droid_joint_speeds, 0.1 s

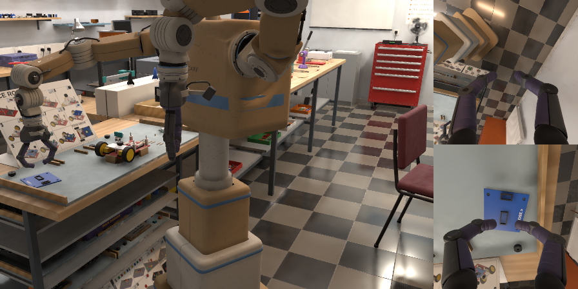R joints 82 32 -101 54 -73 4 96, 468 -371 67, -1 1 -100, 96 29 -1, 29, tips 0 -23 130, 0 23 131. L joints 139 46 -122 128 -75 29 37, 308 308 301, 0 -1 -100, 63 78 0, 31, tips 0 24 146, 0 -23 147. Torso joints 612. Base. Camera 691 1039 588, -53 -79 -32, -83 55 2

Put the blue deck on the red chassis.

[0.00, -0.04, -0.02, -0.10, -0.02, 0.02, 0.02, 0.77, 0.000, 0.000, 0.000, 0.000, 0.000, 0.000, 0.00, 0.00, 0.00, 0.00, 0.00, 0.00, 0.00, 0.75, 0.000, 0.000, 0.000, 0.000, 0.000, 0.000, 0.000, 0.000, 0.000, 0.00]
